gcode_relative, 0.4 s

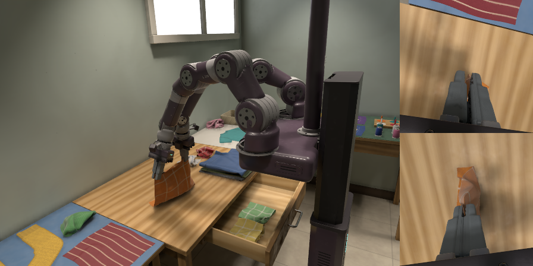R 504 -5 966, 13 -17 -98, -99 -1 -13, 3. L 506 194 965, 13 34 -93, 99 1 14, 8. Base. Camera -225 917 1485, 53 -78 -32, -84 -54 -7

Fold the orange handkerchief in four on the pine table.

T1 G91 G1 X-35.4 Y2.0 Z-22.7 A-0.1 B3.3 C-0.1 S0.0
T2 G91 G1 X-36.7 Y3.2 Z-22.1 A0.1 B3.5 C-0.1 S4.6
